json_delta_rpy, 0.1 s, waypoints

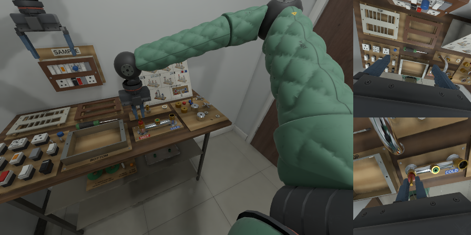R 614 -59 952, 0 0 -100, 1 -100 0, 17. L 828 187 1176, 0 0 -100, 0 -100 0, 110. Base. Head -23 38. Camera 143 -33 1294, 72 -31 -62, -39 -92 0

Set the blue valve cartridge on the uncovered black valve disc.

{"right": {"position": {"x": 13.5, "y": -40.4, "z": 44.8}, "rotation": {"roll": 0.0, "pitch": 0.1, "yaw": 0.2}, "grip": 0.18}, "left": {"position": {"x": -0.2, "y": 0.9, "z": -0.2}, "rotation": {"roll": 0.0, "pitch": -0.1, "yaw": 0.0}}, "base": {"forward": 0.1, "left": -0.6, "turn_left": 0.0}, "head": {"pan": 0.6, "tilt": -0.1}}
